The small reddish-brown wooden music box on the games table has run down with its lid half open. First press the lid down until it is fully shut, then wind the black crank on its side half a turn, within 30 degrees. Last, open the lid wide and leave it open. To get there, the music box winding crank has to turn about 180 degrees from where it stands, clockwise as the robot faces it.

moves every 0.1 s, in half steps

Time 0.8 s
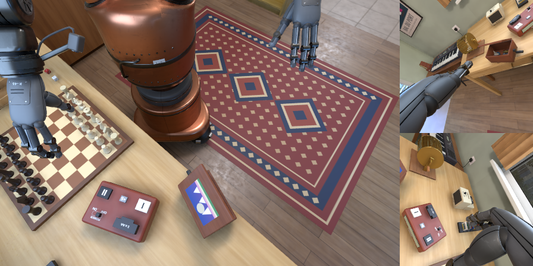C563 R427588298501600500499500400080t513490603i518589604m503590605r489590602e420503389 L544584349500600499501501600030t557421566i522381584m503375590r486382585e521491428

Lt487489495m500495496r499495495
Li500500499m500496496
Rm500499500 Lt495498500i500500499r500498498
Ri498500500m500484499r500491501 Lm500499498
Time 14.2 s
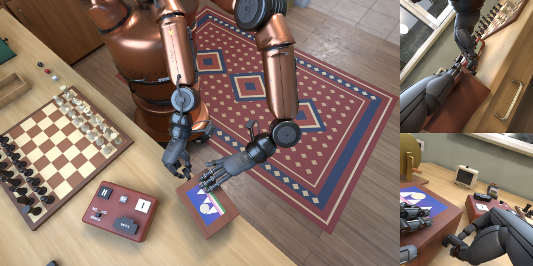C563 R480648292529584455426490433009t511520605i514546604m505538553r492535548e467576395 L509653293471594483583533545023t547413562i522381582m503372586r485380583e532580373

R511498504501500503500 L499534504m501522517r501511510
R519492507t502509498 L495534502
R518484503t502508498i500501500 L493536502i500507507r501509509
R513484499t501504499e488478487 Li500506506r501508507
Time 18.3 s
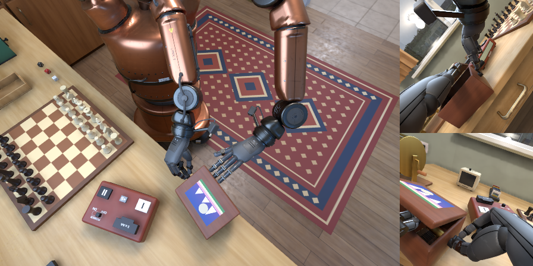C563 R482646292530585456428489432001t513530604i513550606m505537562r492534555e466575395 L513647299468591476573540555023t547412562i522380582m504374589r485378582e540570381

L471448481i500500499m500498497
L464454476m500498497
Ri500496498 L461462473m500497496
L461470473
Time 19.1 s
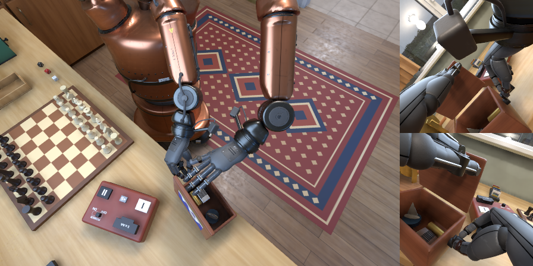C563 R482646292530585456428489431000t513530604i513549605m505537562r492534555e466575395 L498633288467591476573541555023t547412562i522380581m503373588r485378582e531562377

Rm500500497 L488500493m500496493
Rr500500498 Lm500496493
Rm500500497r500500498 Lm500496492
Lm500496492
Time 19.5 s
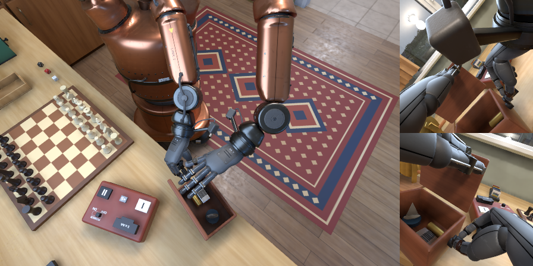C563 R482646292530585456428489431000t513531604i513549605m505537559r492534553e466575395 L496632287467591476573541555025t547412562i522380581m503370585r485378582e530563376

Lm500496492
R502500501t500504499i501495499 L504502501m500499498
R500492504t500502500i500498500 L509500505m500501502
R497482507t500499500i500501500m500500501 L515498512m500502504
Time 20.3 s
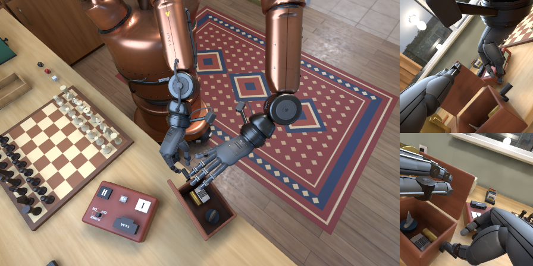C563 R480636296530585456428490431013t513521604i513558605m506537560r492534553e466565400 L503630292468591476573541555025t547412562i522380581m503370584r485378582e534560380

R488452521t500494500i500505500m500500502r500500502 L541490533
R491458518m500500502 L537490527m500500499
R492468514 L528494521
R496476511500500500500 L522496515
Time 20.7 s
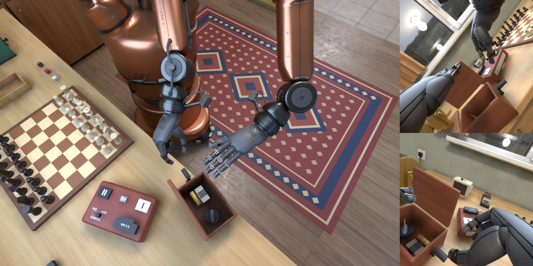C563 R477627300530585456428490431022t513516604i513563605m506537562r492534555e465556404 L511628298468591476573541555024t547412562i522380581m503372587r485378582e537557385

R500488506 L512498509m500499498
hold
hold
Lm500498497
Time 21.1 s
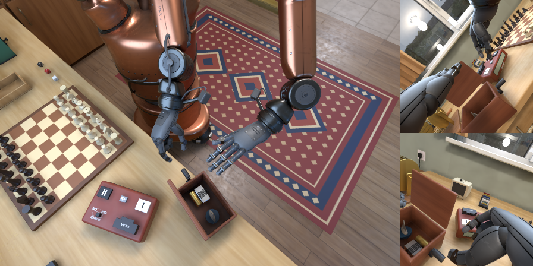C563 R477625300530585456428490431022t513515604i513563605m506537562r492534555e465555405 L512627299468591476573540555023t547412562i522380581m503373588r485378582e538556385

hold
R501500503
R500500504
hold
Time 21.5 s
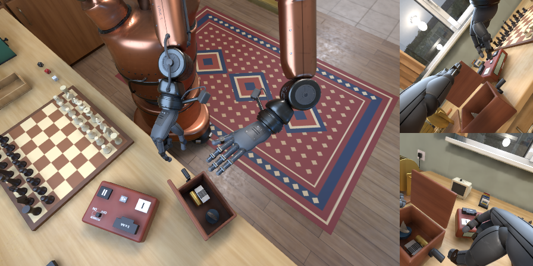C563 R477625301530585456428490431022t513515604i513563605m506537562r492534555e465555405 L512627299468591476573540555023t547412562i522380581m503373588r485378582e538556385

hold
hold
hold
hold
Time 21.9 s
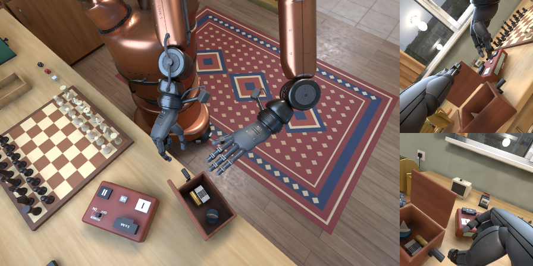C563 R477625301530585456428490431022t513515604i513563605m506537562r492534555e465555405 L512627299468591476573540555023t547412562i522380581m503373588r485378582e538556385

hold
hold
hold
hold
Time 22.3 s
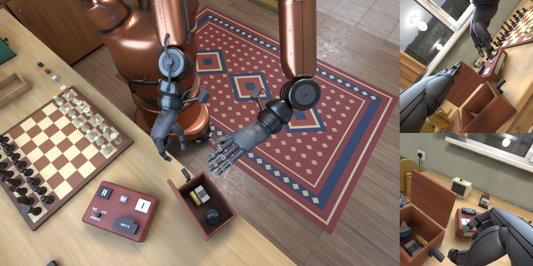C563 R477625301530585456428490431022t513515604i513563605m506537562r492534555e465555405 L512627299468591476573540555023t547412562i522380581m503373588r485378582e538556385

hold
hold
hold
hold
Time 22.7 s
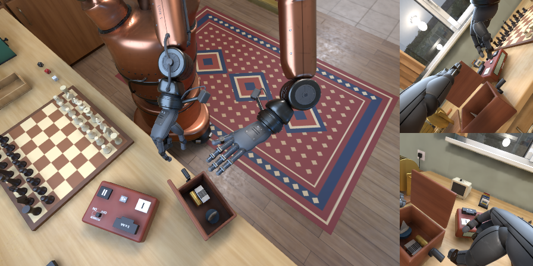C563 R477625301530585456428490431022t513515604i513563605m506537562r492534555e465555405 L512627299468591476573540555023t547412562i522380581m503373588r485378582e538556385

hold
hold
hold
hold
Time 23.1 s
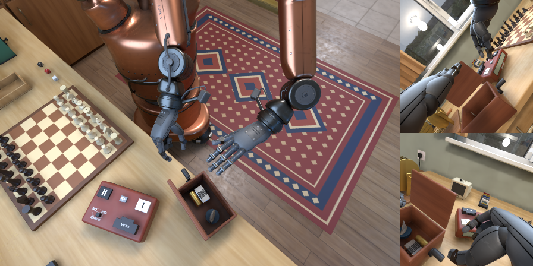C563 R477625301530585456428490431022t513515604i513563605m506537562r492534555e465555405 L512627299468591476573540555023t547412562i522380581m503373588r485378582e538556385

hold
hold
hold
hold
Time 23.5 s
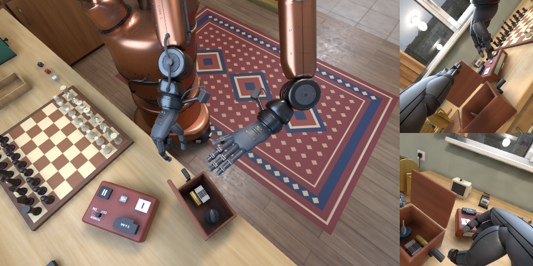C563 R477625301530585456428490431022t513515604i513563605m506537562r492534555e465555405 L512627299468591476573540555023t547412562i522380581m503373588r485378582e538556385

hold
hold
hold
hold
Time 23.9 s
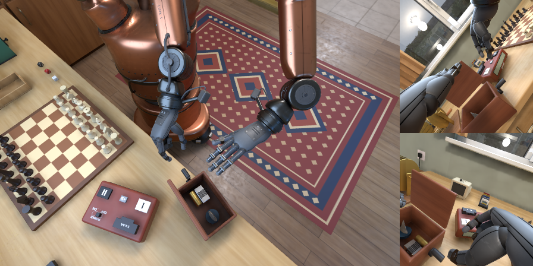C563 R477625301530585456428490431022t513515604i513563605m506537562r492534555e465555405 L512627299468591476573540555023t547412562i522380581m503373588r485378582e538556385

hold
hold
hold
hold
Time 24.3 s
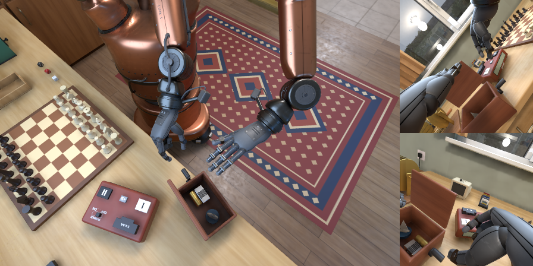C563 R477625301530585456428490431022t513515604i513563605m506537562r492534555e465555405 L512627299468591476573540555023t547412562i522380581m503373588r485378582e538556385

done
